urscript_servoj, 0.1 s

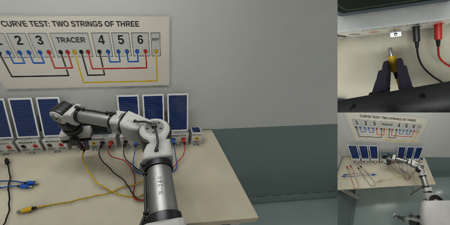R joints 0 100 -92 75 87 -84 65, 776 389 80, 24 6 -97, 19 -98 -1, 14. Torso joints 645. Base. Head 0 30. Camera 261 0 562, 87 0 -50, 0 -100 0
servoj([-0.0061, 1.7392, -1.6012, 1.3018, 1.5199, -1.4658, 1.1274])
rq_move(223)
set_torso([0.645])
set_base([0.000, 0.000, 0.0000])
set_head([-0.0001, 0.5225])

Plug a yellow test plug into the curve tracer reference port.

servoj([-0.0337, 1.7134, -1.6379, 1.2214, 1.4901, -1.4493, 1.1981])
rq_move(255)
set_base([0.000, 0.000, 0.0001])
set_head([0.0017, 0.5238])
